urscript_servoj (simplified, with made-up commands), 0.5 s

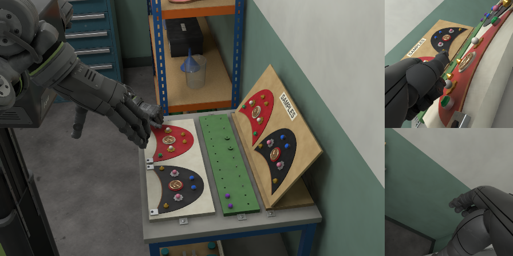R joints 37 122 -8 118 116 -70 20, 364 -388 547, 0 0 -100, 100 0 0, 81, tips 13 -10 103, 18 89 104, 3 90 105, -11 90 102, -24 88 86. L joints -38 41 -1 92 -10 25 29, 327 343 -2, 55 -11 -83, -71 45 -54, 0, tips 45 -84 66, 19 -39 48, 4 -38 44, -10 -35 39, -24 -36 37. Torso joints 904. Base. Camera 517 -872 923, -5 80 -60, 100 5 -2
right: servoj([0.6476, 2.1222, -0.1431, 2.0510, 2.0261, -1.2162, 0.3561])
right: rq_move(0)
right: set_thumb([0.013, -0.010, 0.103])
right: set_index([0.018, 0.089, 0.104])
right: set_middle([0.003, 0.090, 0.105])
right: set_ring([-0.011, 0.090, 0.102])
right: set_little([-0.024, 0.088, 0.086])
left: servoj([-0.6710, 0.7139, -0.0232, 1.6099, -0.1695, 0.4286, 0.5058])
left: rq_move(255)
left: set_thumb([0.045, -0.084, 0.066])
left: set_index([0.019, -0.039, 0.048])
left: set_middle([0.004, -0.038, 0.044])
left: set_ring([-0.010, -0.035, 0.039])
left: set_little([-0.024, -0.036, 0.037])
set_torso([0.904])
set_base([0.000, 0.000, 0.0000])

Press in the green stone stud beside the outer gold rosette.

right: servoj([0.6355, 2.1240, -0.1325, 2.0527, 2.0250, -1.2129, 0.3623])
left: servoj([-0.6373, 0.6835, -0.0410, 1.5100, -0.1765, 0.5006, 0.4835])
left: set_index([0.019, -0.041, 0.046])
left: set_middle([0.004, -0.040, 0.043])
left: set_ring([-0.010, -0.037, 0.038])
set_base([0.000, 0.000, -0.0001])
